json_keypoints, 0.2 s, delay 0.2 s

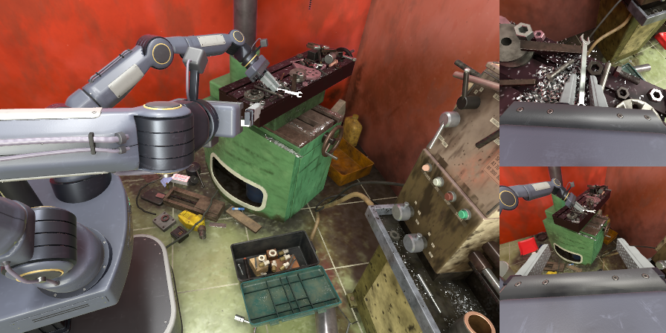R 430 -148 1030, 54 77 -35, 84 -54 9, 110. L 765 351 779, 60 -48 -64, -65 -76 -3, 20. Camera 306 -620 1320, 26 70 -67, 94 -33 3
{"right": {"points": [366.2, -240.6, 1071.5, 376.0, -113.0, 1024.2, 484.7, -183.4, 1035.5]}, "left": {"points": [692.9, 408.1, 856.0, 751.7, 335.4, 778.2, 777.7, 365.9, 779.6]}}

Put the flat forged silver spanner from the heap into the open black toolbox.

{"right": {"points": [366.2, -240.6, 1071.4, 376.1, -113.0, 1024.1, 484.8, -183.4, 1035.6]}, "left": {"points": [693.0, 408.0, 856.0, 752.7, 336.5, 778.2, 776.8, 364.7, 779.5]}}
